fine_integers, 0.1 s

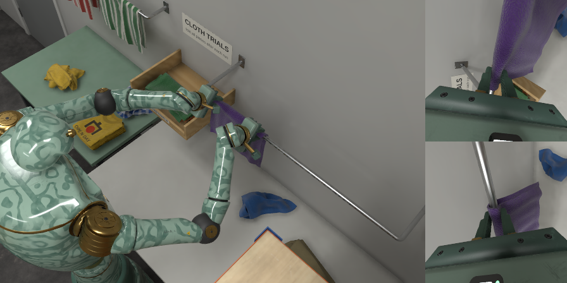R 654 -267 576, 77 0 -64, -64 -2 -77, 21. L 653 -62 575, 76 1 -65, -65 0 -76, 21. Base. Camera -93 -782 1776, 41 41 -81, 72 -70 1
65433,-26667,57581,-17113,16871,-8103,2144,65254,-6204,57539,-17034,17014,-7857,2103,0,0,0

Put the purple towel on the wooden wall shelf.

64832,-26655,57907,-17116,16879,-8071,1879,64746,-6294,57965,-17025,17016,-7873,1870,-13,1,0
